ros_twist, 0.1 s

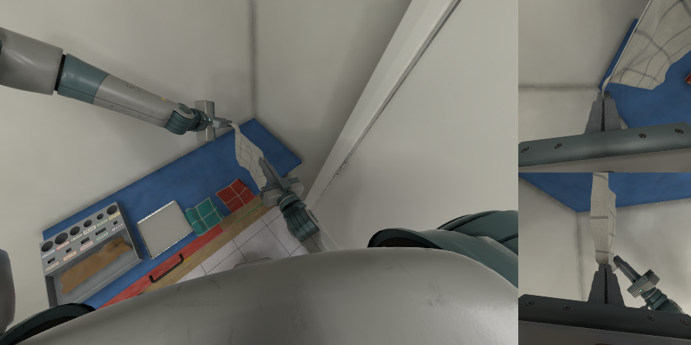R 489 -107 1069, 97 21 -14, -19 97 18, 2. L 699 -9 1077, 54 -52 -67, -70 16 -69, 2. Base. Head -12 58. Camera 122 -14 1608, 51 -11 -85, -21 -98 0

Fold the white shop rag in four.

right_twist: {linear: {x: 0.000, y: 0.000, z: 0.000}, angular: {x: 0.00, y: 0.00, z: 0.00}}
right_gripper: {position: 0.000}
left_twist: {linear: {x: 0.000, y: 0.000, z: 0.000}, angular: {x: 0.00, y: 0.00, z: 0.00}}
left_gripper: {position: 0.000}
cmd_vel: {linear: {x: 0.000, y: 0.000}, angular: {z: 0.00}}
head: {pan: 0.00, tilt: 0.00}
